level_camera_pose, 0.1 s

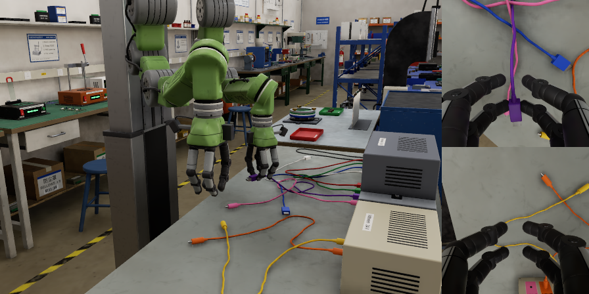R -28 296 816, 0 100 0, 41 0 91, 18, tips 18 -17 147, 18 17 147, -18 17 147, -18 -17 147. L 115 392 1171, 0 100 0, 47 0 -88, 19, tips 18 15 146, 18 -20 147, -18 -13 145, -18 12 145. Base. Camera 487, 0 25 97, 100 2 0
R493574454500600500541500591018t500500500i500500500m500500500r500500500 L529598543500600500547500412019t500500500i500500500m500500500r500500500 B500500500

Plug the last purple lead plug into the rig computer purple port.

R493574454500600500541501591018t500499500i500501500 L529598543500600500547500412014i500505499m500541472r500460473
